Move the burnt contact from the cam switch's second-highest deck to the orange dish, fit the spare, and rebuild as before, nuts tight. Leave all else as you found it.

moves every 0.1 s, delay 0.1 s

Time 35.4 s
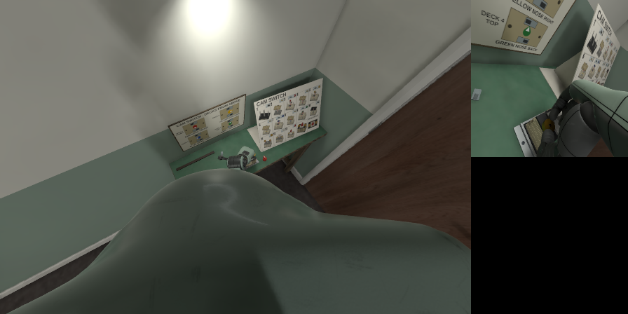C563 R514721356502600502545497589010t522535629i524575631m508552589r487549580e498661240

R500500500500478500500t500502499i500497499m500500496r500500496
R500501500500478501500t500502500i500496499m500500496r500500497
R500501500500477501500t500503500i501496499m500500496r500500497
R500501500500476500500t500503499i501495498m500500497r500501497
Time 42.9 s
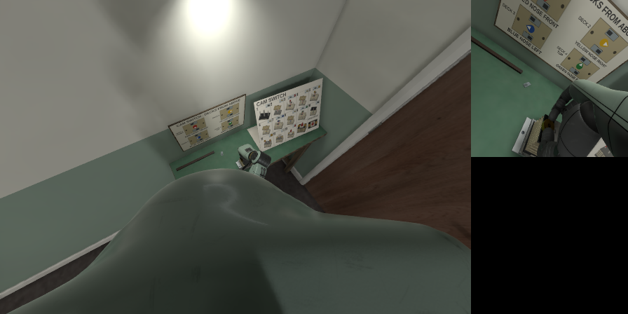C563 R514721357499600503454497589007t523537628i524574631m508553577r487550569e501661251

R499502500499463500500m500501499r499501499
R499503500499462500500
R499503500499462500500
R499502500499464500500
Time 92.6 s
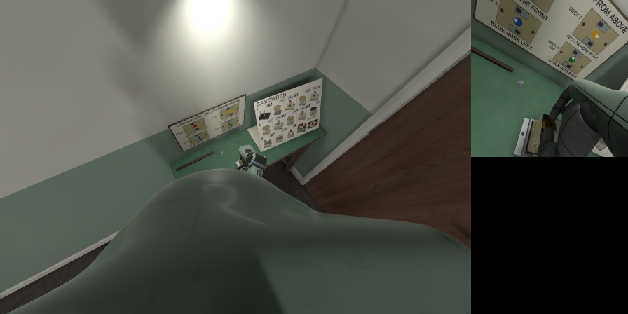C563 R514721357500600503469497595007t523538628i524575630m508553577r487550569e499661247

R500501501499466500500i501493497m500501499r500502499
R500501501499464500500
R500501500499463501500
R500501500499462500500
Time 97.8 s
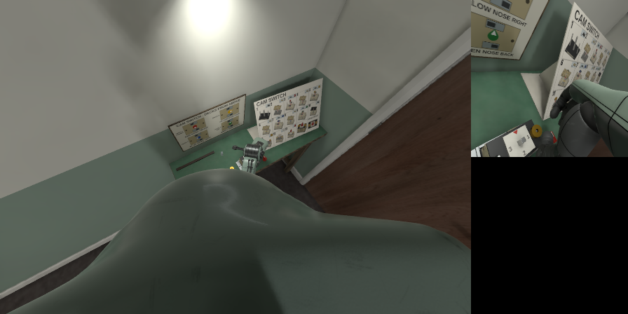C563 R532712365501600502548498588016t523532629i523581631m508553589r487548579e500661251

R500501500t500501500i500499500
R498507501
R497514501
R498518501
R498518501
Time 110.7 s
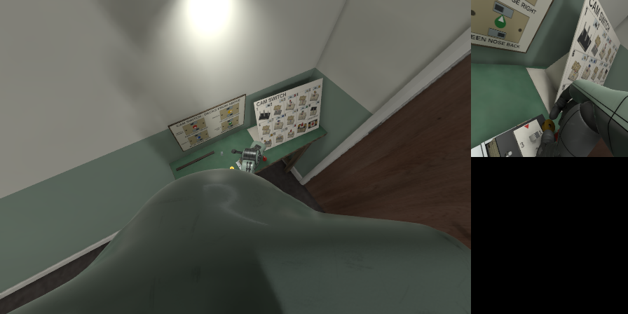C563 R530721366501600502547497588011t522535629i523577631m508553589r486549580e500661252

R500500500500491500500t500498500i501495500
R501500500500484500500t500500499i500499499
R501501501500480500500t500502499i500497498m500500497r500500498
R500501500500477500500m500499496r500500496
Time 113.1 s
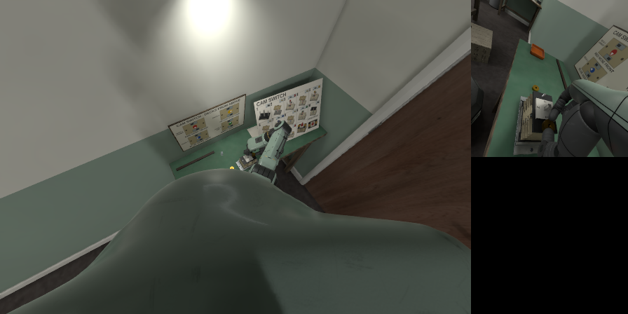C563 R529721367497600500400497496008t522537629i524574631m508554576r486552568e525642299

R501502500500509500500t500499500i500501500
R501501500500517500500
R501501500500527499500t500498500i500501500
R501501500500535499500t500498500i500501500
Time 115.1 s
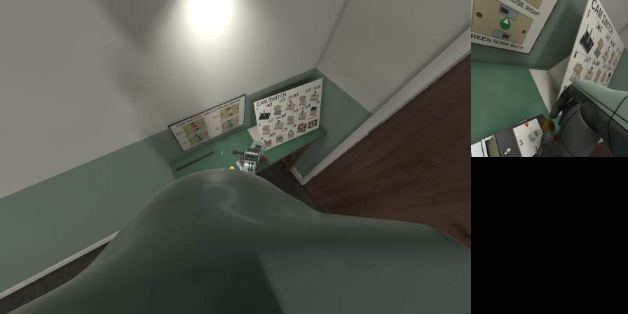C563 R531721366501600503545497589014t522533628i523580631m508552589r486549580e500661251

R500500500500501499500
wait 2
Ri500499500
Rt500504500i500496500
R500501500500499500500t500505500i500495500
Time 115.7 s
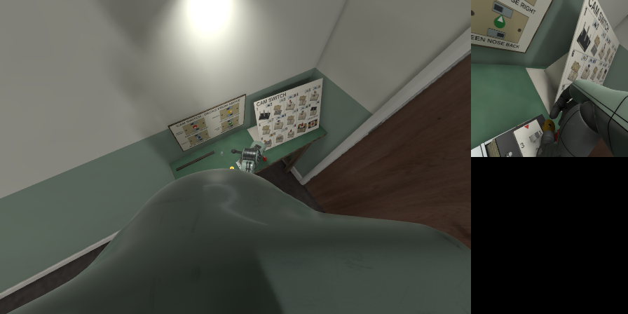C563 R530721366502600503548497588014t522533628i523580631m508552589r486549580e500661252

R500500500500497500500i501495500
R500500500500491500500t500498500i501495500
R500500500500484500500t500499500i500498499
R501501500500480500500t500502499i500497498m500500498r500500498
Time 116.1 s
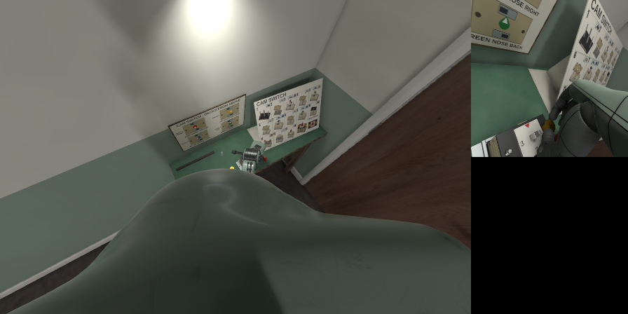C563 R530721366502600503542497591009t522536629i524575631m508552589r486549580e500661251

R501501500500477501500m500500496r500500496
R500500500500476501500t500504499i500496499
R500500501500476500500i501496499m500500496r500500497
R500501501500475500500t500503499i501495498m500500496r500500497
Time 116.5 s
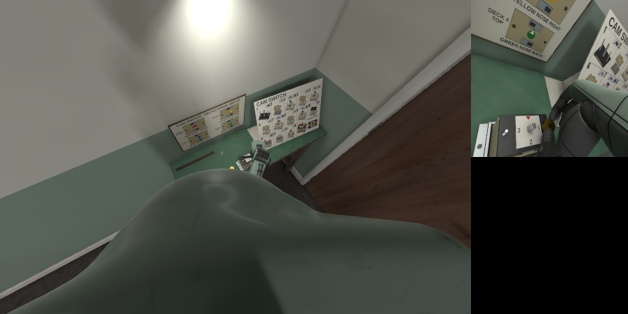C563 R530721366500600503509497600008t522537628i524574630m508552586r486549576e501661253

R500501500499473500500t500504499i501495498m500500496r500500497
R500501500499471500500m500500497r500501497
R500501501500469500500i501494498m500501497r500501497
R500501501500466500500t500505498i501493497m500501497r500501497
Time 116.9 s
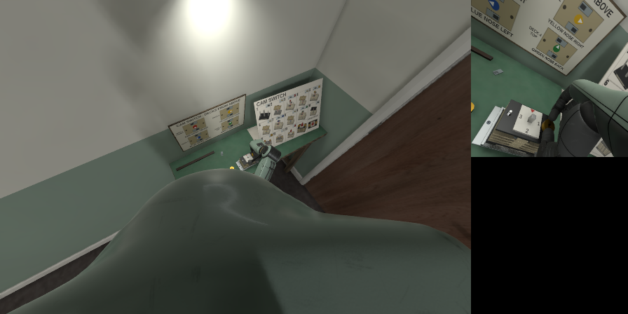C563 R530721366500600503468497595007t523537628i524574631m508552581r486549573e506660261

R500501501499463500500
R500502501499462500500t500506498m500501497r500501498
R500502500499462500500
R500501500499462500500r500501498
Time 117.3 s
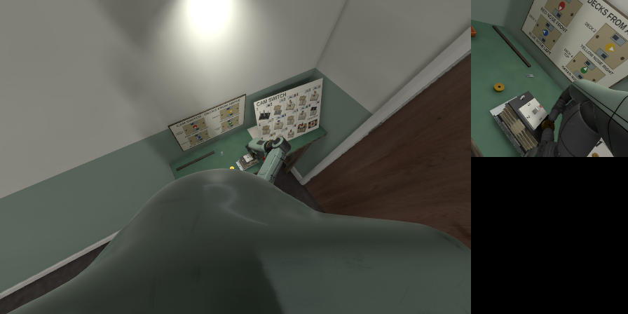C563 R530721367498600503422497563008t523537628i524574631m508553578r486550569e516655276

R499502500499462500500
R499502500499466500500
R500501500499472500500
R500501500499482499500
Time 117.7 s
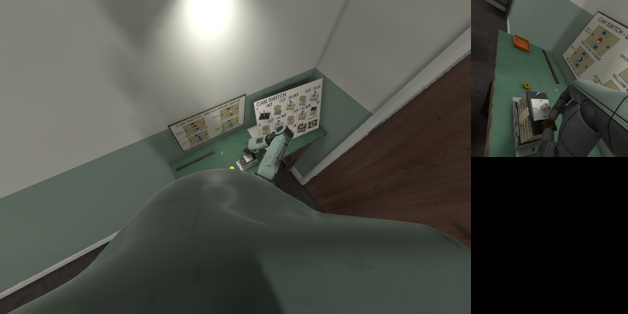C563 R529721367497600501401497512008t523537628i524574631m508554576r486551568e523646293

R500501500499493499500
hold
hold
Rt500503499i501495498
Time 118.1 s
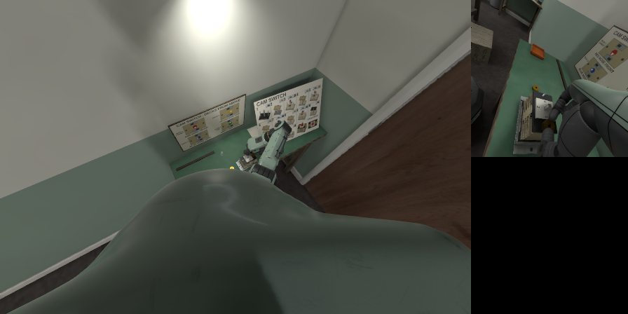C563 R529721367497600500400497496008t523537628i524574631m508554576r486551568e525642299

R501502500500502500500t500501500i500499500
R501502500500509500500t500499500i500501500
R501502500500517500500
R501501500500527500500t500498500i500501500
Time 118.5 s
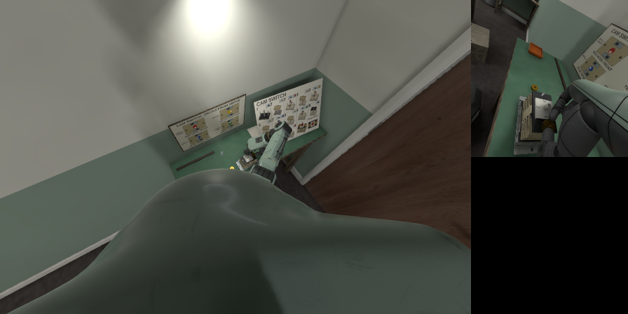C563 R530721367497600500400497501008t523537628i524574631m508554576r486551568e524643297

R501501500500535500500i500501500
R501501499500538500500t500496500i499503500
R501500499500539500500i499503500
R501500499500539499500t500498500
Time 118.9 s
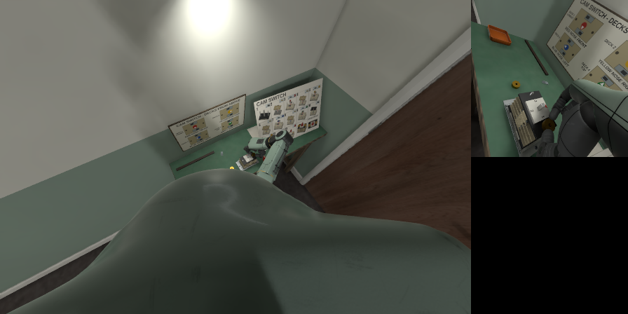C563 R530721367497600501412497548012t523534628i523577631m508554576r486551568e519652282

R501500499501539499500t500501501i500502500m500499506r500498505
R500500499501537500500t500501500m500500507r500497508
R499499499501534500500t500501500m500500507r500498509
R500499500501532499500m499500507r500499506
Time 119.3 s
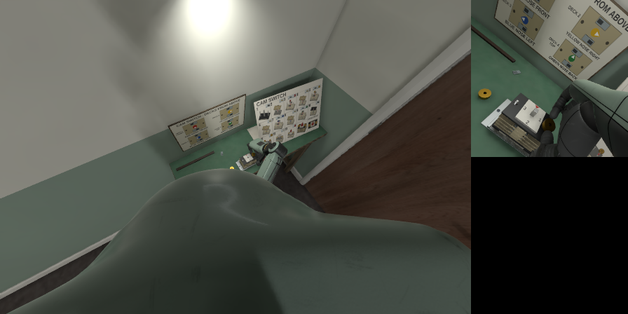C563 R530722366498600501453498588015t522533629i523580631m508553581r486549572e509659266

R500500500501530499500m499499506r500500504
R500500500501528499500
R500499500501526499500i500499500
R500499499501525500500r500500501
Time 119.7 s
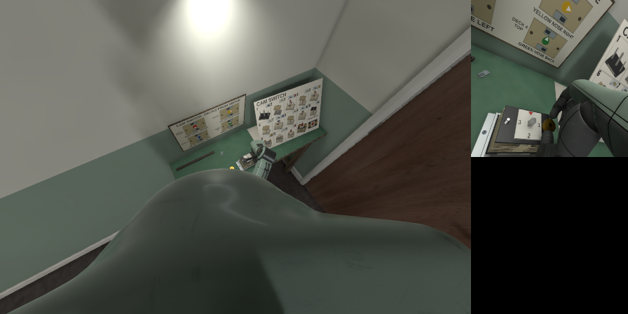C563 R531722366500600502497498600014t522533629i523580631m508553589r486548579e503661256

R499499499501524500500m500500501
R499499500501524499500
R500499500500523499500
R500500500500516499500
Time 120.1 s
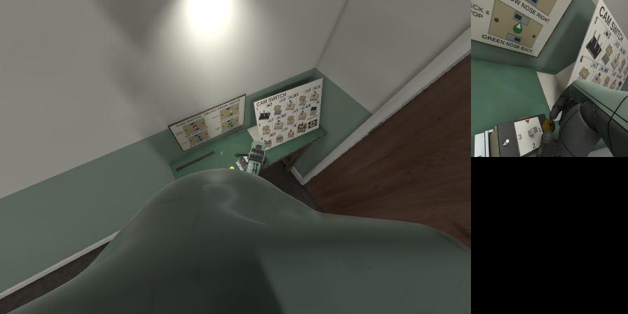C563 R531721366500600503535497594014t522533629i523579631m508552589r486548580e500661252

hold
R500500500500501500500
hold
Ri500499500
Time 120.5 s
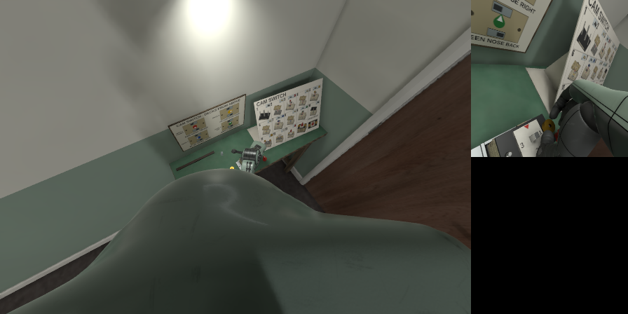C563 R531721366501600503548497588014t522533629i523579631m508552590r486548580e500661252

Rt500504500i501495500
Rt500505500
R499500500500499500500i501494500
Rt500498500i500499500
R500500500500493500500t500500499i500497498m500500499r500500499
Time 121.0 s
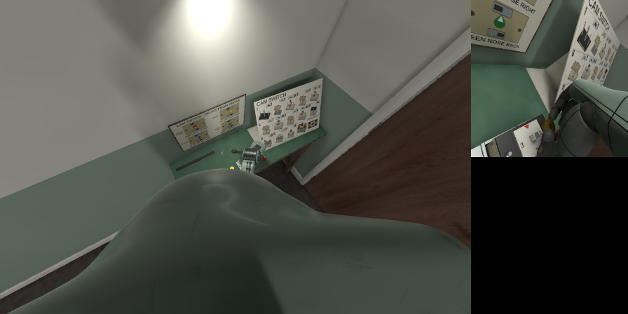C563 R531721366501600503547497588009t522536629i524575631m508552590r486548580e500661252

R500501500500486500500t500503498i500495497m500500496r500500497
R500501500500481500500t501506498i501493497r500500496
R500500500500477500500t500503499i501496498m500500496r500500496
R501500500500476500500t500502499i501497499m500500496r500500497
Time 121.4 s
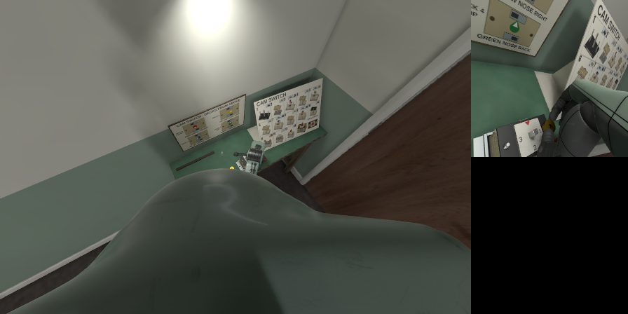C563 R530721366501600503530497595009t523536628i524574630m508553586r486548577e500661252

R501501500500476500500r500501497
R500501500500475500500i500497499m500500497
R500501501500474500500
R500501501499472500500
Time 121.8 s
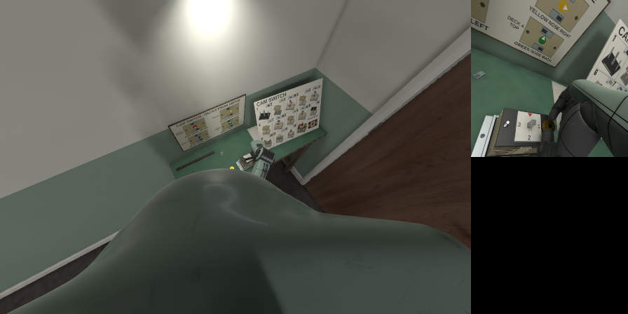C563 R530721366500600503492497600008t523536628i524575631m508553582r486549573e503661256

R500501501499469501500
R500501501499467501500
R500501501499464500500
R500501501499462500500
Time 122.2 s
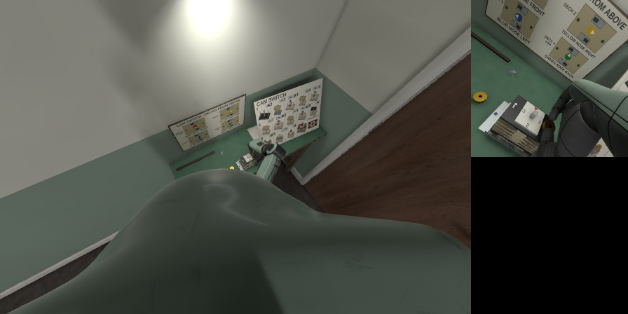C563 R530721366499600503448497585008t523536628i524575630m508553581r486549573e510658267

R500501501499462500500
R500502501499462500500
R500502501499462500500
R500501501499465500500
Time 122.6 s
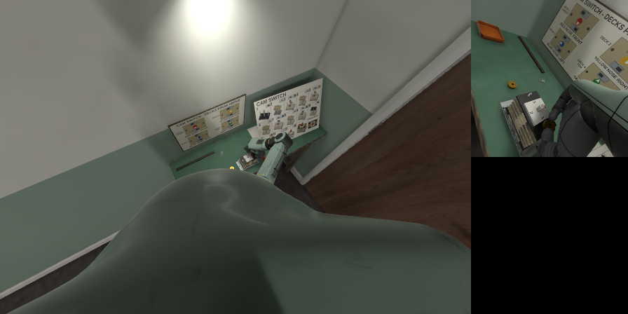C563 R530721367498600502409497542008t524536628i524575630m508553581r486549573e519652283

R500501501499470500500
R500501501499478500500
hold
R500501500499498499500
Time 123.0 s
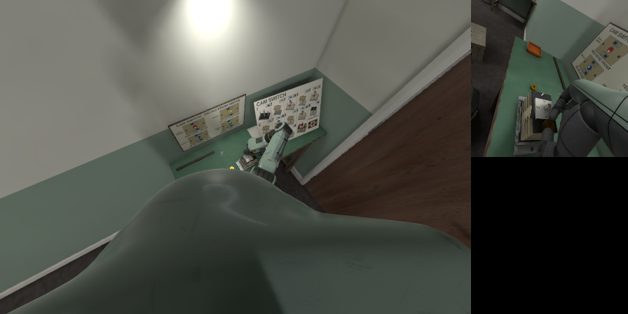C563 R530721366497600501400497498008t524536628i524575630m508553581r486549573e525643298

Rt498501500m500500501
hold
R500501501499500500500i501498499
Rt501500500i500499500m500500499
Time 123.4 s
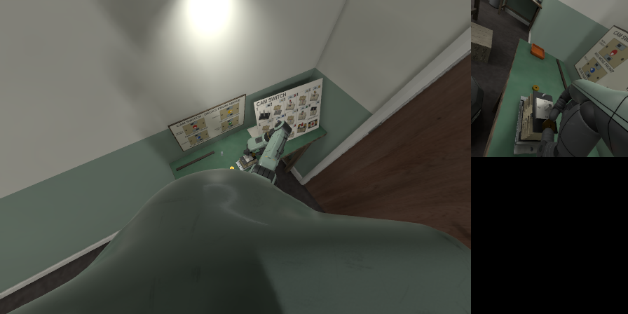C563 R530721367497600501400497496008t523536628i524575630m508553582r486549573e525643298

R500502501499504500500i500501500m500500499
R500502500499511499500t500499500
R501501500500520499500t500498500i500502500
R501501500500530500500
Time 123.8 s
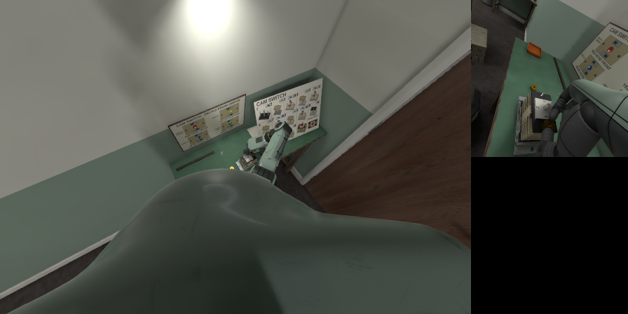C563 R530721367497600500400497503009t524536628i524576630m508553581r486549573e524644296

R500501499500537500500t500497500i499502500
R501501498500539500500t499499500i499503500m500500502r500500501
R501500499500539500500m500500505r500499504
R500500499500539500500t499500501i500501500m500500506r500499505
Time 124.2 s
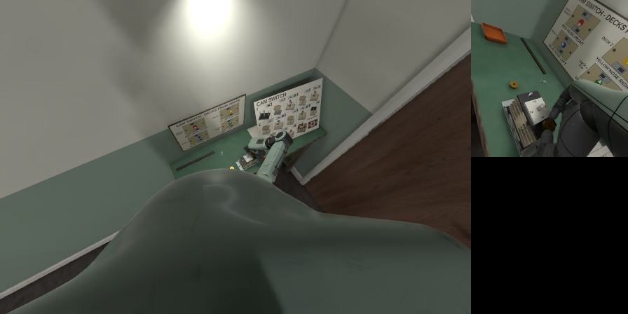C563 R530721366497600501415497552013t523533628i523578631m508552581r486549573e518653280

R500500499501538499500m500500505r500500505
R500500499501536499500m500500503r500500503
R500500499501534500500m500500502
R500500499501531500500
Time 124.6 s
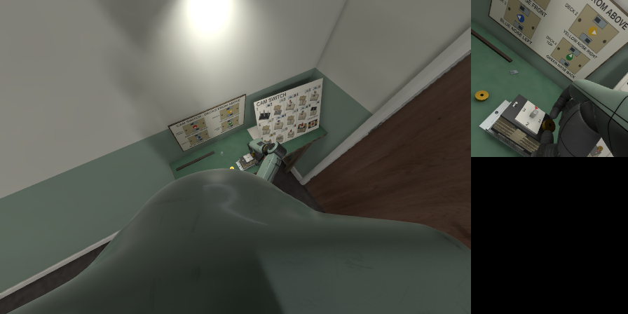C563 R530721366499600502457498590014t523533629i523580631m508552588r486549579e508659264

R500500499500528499500m500500501
R500500500500527499500
R500500500501526499500
R500500499501525499500
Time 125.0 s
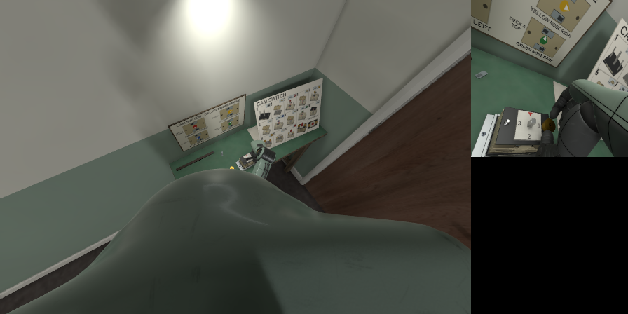C563 R530722366499600502500498600014t523533629i523580631m508552589r486548579e502661255

R500500499500524499500
R500499500500524500500
R499499500501522500500
R499500500501513499500
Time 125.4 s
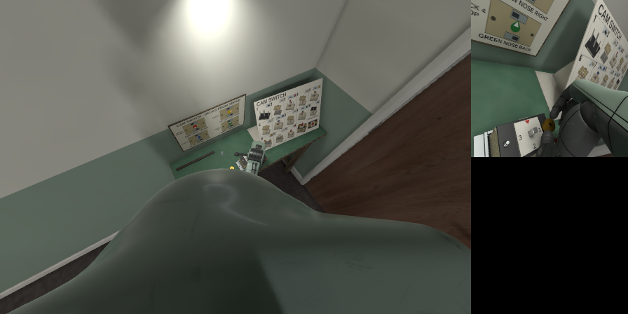C563 R531721366500600502537498593014t523533629i523580631m508552589r486548579e500661252

R500500500500504499500
hold
hold
Rt500502500i500498500
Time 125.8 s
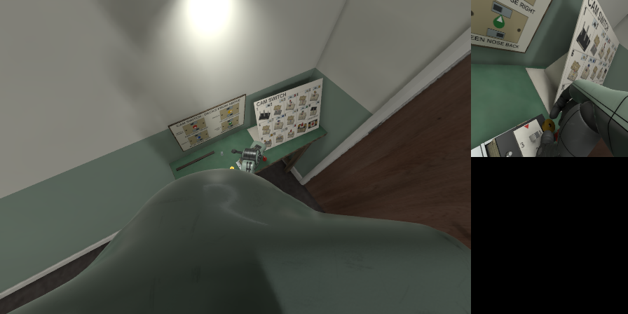C563 R531721366501600503548497588014t523533629i523580631m508552589r486548579e500661252

R499500500500499500500t500505500i501495500
hold
R500500500500498500500i501495500
R500500500500491500500t500497500i500499500
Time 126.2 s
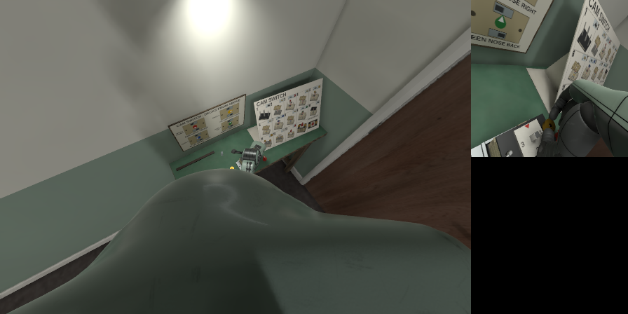C563 R530721366501600503547497588008t523537629i524576631m508552589r486548579e500661251

R500500500500484500500t500500499i500498499m500500499r500500499
R501501500500480500500t500503497i500495497m500500496r500500497
R500501501500477500500t500505498i501494497r500500496
R500500500500476500500t500504498m500500496
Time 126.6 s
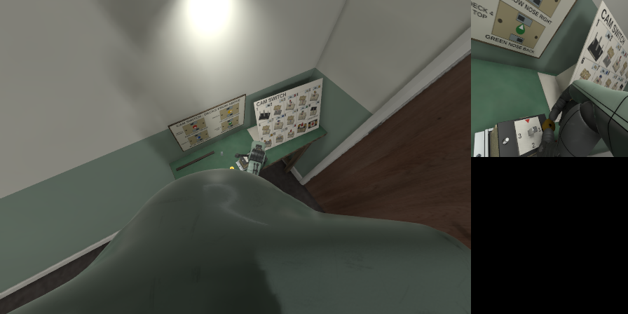C563 R530722366501600503523497597008t523536628i524574630m508552587r486548577e500661252

R500500500500476500500t500506498i501494498m500500496r500500497
R500500501500475500500m500500496r500500497
R500500501500473500500t501506498m500500496r500501497
R500500501499471500500i501494498m500500496r500501497
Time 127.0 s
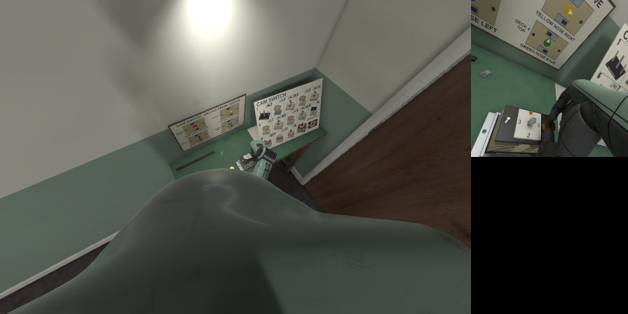C563 R530721366500600503484497599007t522537628i524574630m508552582r486548573e503661256

R500501501499469500500m500500496r500501497
R500501501499466501500r500501497
R500501500499463501500m500501498r500501497
R500501500500462500500
